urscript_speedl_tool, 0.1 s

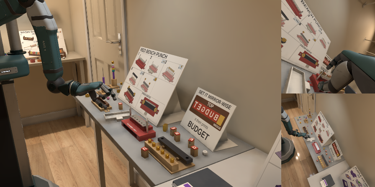R -146 385 1034, 66 74 -12, 73 -67 -12, 26, tips 15 18 124, 15 75 125, 6 44 74. Base. Camera 474, -1 32 95, 100 3 0

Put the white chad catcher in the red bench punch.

speedl(in_tool([0.007, 0.010, 0.042, 0.42, -0.11, -0.27]), a=5)
rq_move(184)
set_thumb([0.000, 0.000, 0.000])
set_index([0.000, 0.000, 0.000])
set_middle([0.000, 0.000, 0.000])
set_base([0.000, 0.000, 0.00])
